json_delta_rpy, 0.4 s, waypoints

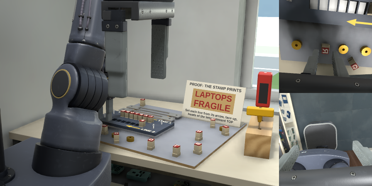R 364 -99 337, 0 0 -100, 0 -100 0, 110. L -33 472 70, 0 1 -100, 99 -14 0, 27. Base. Camera 553 -505 427, -41 88 -24, 90 43 1

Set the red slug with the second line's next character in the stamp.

{"right": {"position": {"x": -0.7, "y": 0.1, "z": 0.2}}, "left": {"position": {"x": -0.6, "y": -0.4, "z": -28.7}}}
